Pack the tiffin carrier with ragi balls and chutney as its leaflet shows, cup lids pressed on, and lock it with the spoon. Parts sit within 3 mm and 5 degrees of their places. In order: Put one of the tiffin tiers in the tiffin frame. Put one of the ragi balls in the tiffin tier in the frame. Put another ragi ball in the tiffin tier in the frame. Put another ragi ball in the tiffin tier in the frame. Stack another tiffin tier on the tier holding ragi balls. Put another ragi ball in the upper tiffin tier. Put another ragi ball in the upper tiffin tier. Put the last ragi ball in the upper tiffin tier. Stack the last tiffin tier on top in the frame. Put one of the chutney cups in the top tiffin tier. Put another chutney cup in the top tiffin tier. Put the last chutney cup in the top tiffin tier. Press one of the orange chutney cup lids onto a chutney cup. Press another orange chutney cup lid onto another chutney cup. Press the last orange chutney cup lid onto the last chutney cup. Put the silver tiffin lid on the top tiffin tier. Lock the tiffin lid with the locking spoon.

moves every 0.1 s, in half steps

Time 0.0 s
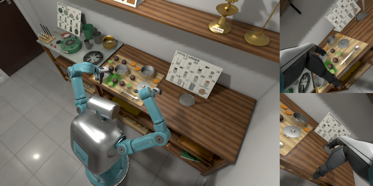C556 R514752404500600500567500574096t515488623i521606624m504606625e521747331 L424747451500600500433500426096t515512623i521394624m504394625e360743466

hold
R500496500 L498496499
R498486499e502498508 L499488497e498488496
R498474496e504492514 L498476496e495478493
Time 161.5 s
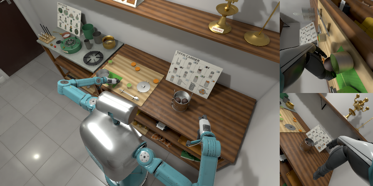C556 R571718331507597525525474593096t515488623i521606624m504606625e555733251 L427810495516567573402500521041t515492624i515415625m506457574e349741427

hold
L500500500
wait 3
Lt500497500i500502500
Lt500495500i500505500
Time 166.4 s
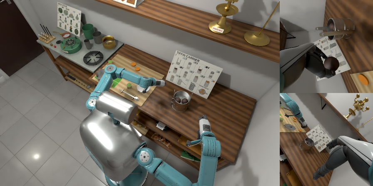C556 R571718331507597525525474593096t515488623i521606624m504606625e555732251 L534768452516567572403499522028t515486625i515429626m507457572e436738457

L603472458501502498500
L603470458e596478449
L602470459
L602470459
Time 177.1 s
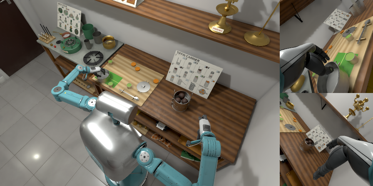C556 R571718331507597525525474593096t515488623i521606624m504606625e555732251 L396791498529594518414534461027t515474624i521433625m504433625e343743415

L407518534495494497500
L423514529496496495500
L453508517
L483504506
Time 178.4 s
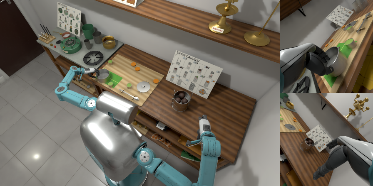C556 R571718331507597525525474593096t515488623i521606624m504606625e555733252 L383801503531594516416534457027t515474624i521433625m504433625e345749419

L498542499e506520506
L498536499e506520506
L500522500e503514502
hold
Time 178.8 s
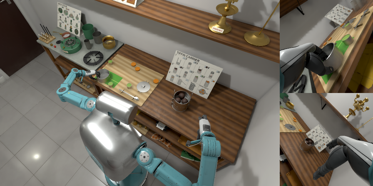C556 R571718331507597525525474593096t515488623i521606624m504606625e555732251 L383807503531594516416535457027t515474624i521433625m504433625e347753420

hold
hold
hold
Lt500495500i500505500m500505500
hold
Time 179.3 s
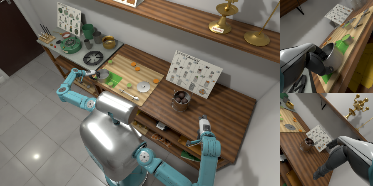C556 R571718331507597525525474593096t515488623i521606624m504606625e555732251 L383807503531594516416534457026t515474624i521433625m504433625e347753420

Lt500495500i500505500m500506500
Lt500496500i500505500m500506500
Lt500496500i500505500m500506500
Lt500496500i500505500m500506500
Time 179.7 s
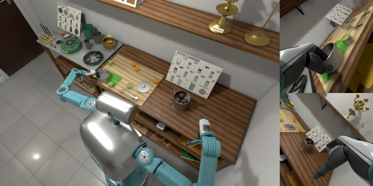C556 R571718331507597525525474593096t515488623i521606624m504606625e555732251 L383807503531594516416534457014t516468624i521439626m504440626e347753420

Lt499495500i500506500m500506500
Lt499495500i500506500m500506500
Lt499500500i500506500m500505500
Lt500496499i500503499m500501499
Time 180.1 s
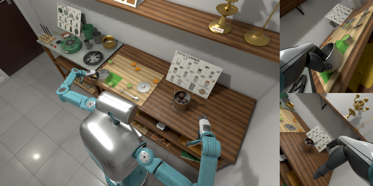C556 R571718331507597525525474593096t515488623i521606624m504606625e555732251 L383807503531594516416534457002t515464625i521447626m504447626e347753420

Lt502483493i499509495m500505496
Lt504470486i498516491m501508494
Lt505466483i498520489m501511494
Lt504469484m501511494
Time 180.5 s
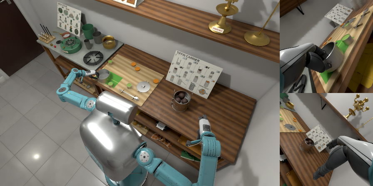C556 R571718331507597525525474593096t515488623i521606624m504606625e555732251 L383807503530594516416534457000t516461623i525449624m505447625e347753420

Li493517491m500514493
Lt506470484
hold
Lt507471485i497519490
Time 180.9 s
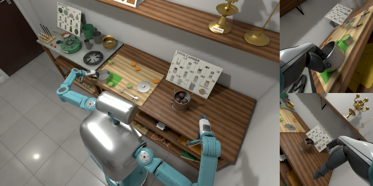C556 R571718331507597525525474593096t515488623i521606624m504606625e555732251 L383807503530594516416534457000t515460623i522449624m505446626e347753420

Lt507471485
hold
Lt508471485
hold
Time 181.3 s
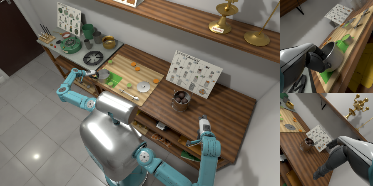C556 R571718331507597525525474593096t515488623i521606624m504606625e555732251 L383807503530594516416534457000t515460623i521448624m505447625e347753420

hold
hold
hold
L508468498
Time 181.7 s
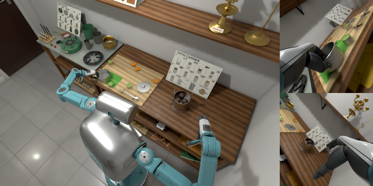C556 R571718331507597525525474593096t515488623i521606624m504606625e555732251 L383807503530594516416534457000t516460623i521448624m505447625e347753420

L520440493
L550434485500498500500
L578444476500496500500
L598454471500496500500
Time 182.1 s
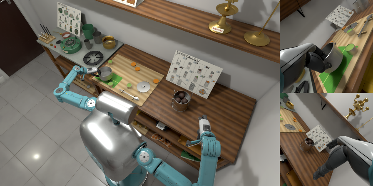C556 R571717331507597525525474593096t515488623i521606624m504606625e555732251 L393796500529594516417534456000t516460623i521448625m505448625e344748416

L604460468501496498500
L606462469501496498500
L606460469501496498500
L606462469499496497500
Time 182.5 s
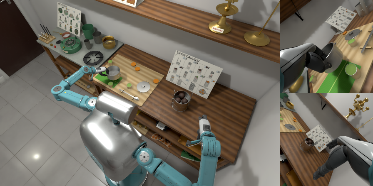C556 R571718331507597525525474593096t515488623i521606624m504606625e555732251 L414788494528594517418533454000t516460623i521448625m505448625e343741416

L604462468499496497500
L604462468501496498500
L606462469501496498500e524474542
L607462467498496499500e529494549
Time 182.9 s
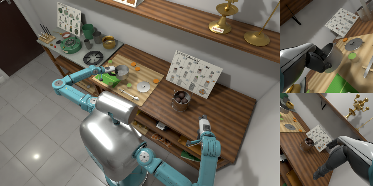C556 R571717331507597525525474593096t515488623i521606624m504606625e555732251 L436780487528594518419534451000t516460623i521448625m505448625e347733423

L605462466498494499500e535510555
L603464465501494498500e544518560
L603464462502494497500
L602464459502492497500
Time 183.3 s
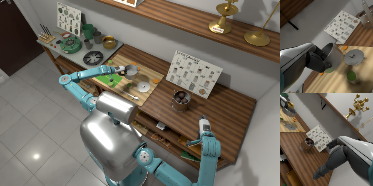C556 R571718331507597525525474593096t515488623i521606624m504606625e555733252 L458773479528594519421533449000t516460623i521448625m505448625e356736436

L601462457501492498500
L600466454501492498500
L600468451501492498500e603516569
L597468448501492498500e615506561
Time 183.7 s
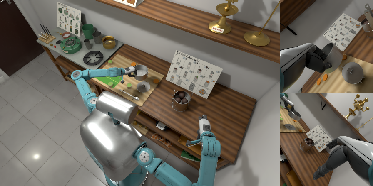C556 R571717331507597525525474593096t515488623i521606624m504606625e555733252 L480766470527594521425534444000t516460623i521448625m505448625e376741451

L596468445500492500500
L596472442500492500500
L597472440503492499500
L594472437503492499500
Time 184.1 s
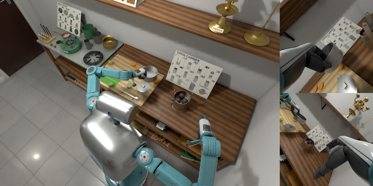C556 R571718331507597525525474593096t515488623i521606624m504606625e555732251 L500759458526594523428534440000t516460623i521448625m505448625e404741460

L592474433500490500500e641478500
L589474429500490500500e637472487
L588474428503490499500e633472473
L587478425503490499500e629474461
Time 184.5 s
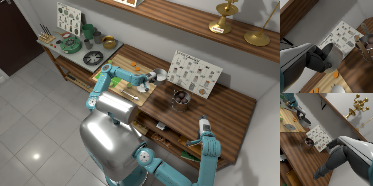C556 R571718331507597525525474593096t515488623i521606624m504606625e555732251 L519754444523594525433534435000t516460623i521448625m505448625e433736458

L585478424501490498500e621474450
L584480422501490498500e618474436
L583480421501488498500e603460430
L583480421501488498500e591436418
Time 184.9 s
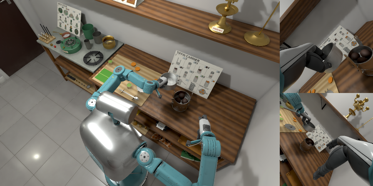C556 R571717331507597525526474593096t515488623i521606624m504606625e555732251 L536750427521594527438534429000t516460623i521448625m505448625e457730445

L583478421501490498500e582436409
L583478421501490498500e577446399
L582484422500490500500e568446389
L579502428501490498500e559466386
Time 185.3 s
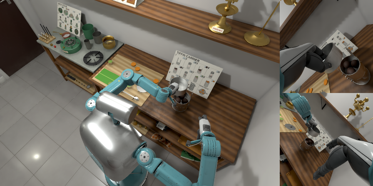C556 R571718331507597525525474593096t515488623i521606624m504606625e555732251 L551747413519594529444534425000t516460623i521448625m505448625e474718424

L568526438501492498500e552500398
L543558462501496498500e535528444
L517572487
L502552501
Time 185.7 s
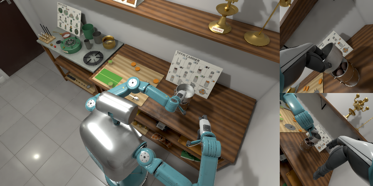C556 R571718331507597525526474593096t515488623i521606624m504606625e555732251 L563756402518594530448535422000t516460623i521448625m505448625e481721410

hold
hold
L500498500500500500500
L500500500
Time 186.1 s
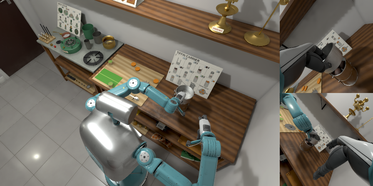C556 R571718331507597525525474593096t515488623i521606624m504606625e555732251 L563759402518594530448535422000t516460623i521448625m505448625e481722411

hold
hold
hold
L497506517503506499500
L497514533506514501500
